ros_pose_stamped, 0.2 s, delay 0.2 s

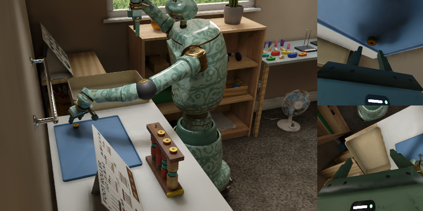R 351 -102 411, 1 0 -100, -1 100 0, 110. L 700 205 52, 36 -46 -81, 78 62 0, 45. Base. Camera 522 1743 933, -14 -87 -47, -99 16 1
right_pose: {position: {x: 0.3514, y: -0.1016, z: 0.4109}, orientation: {x: -0.004, y: 1.000, z: -0.002, w: 0.003}}
right_gripper: {position: 0.1100}
left_pose: {position: {x: 0.7002, y: 0.2050, z: 0.0519}, orientation: {x: 0.413, y: 0.858, z: -0.133, w: 0.276}}
left_gripper: {position: 0.0450}
base: {forward: 0.0000, left: 0.0000, turn_left: 0.000}

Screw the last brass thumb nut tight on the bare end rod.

right_pose: {position: {x: 0.3514, y: -0.1014, z: 0.4109}, orientation: {x: -0.004, y: 1.000, z: -0.002, w: 0.003}}
left_pose: {position: {x: 0.7010, y: 0.2048, z: 0.0257}, orientation: {x: 0.412, y: 0.857, z: -0.134, w: 0.280}}
base: {forward: -0.0002, left: -0.0001, turn_left: 0.000}
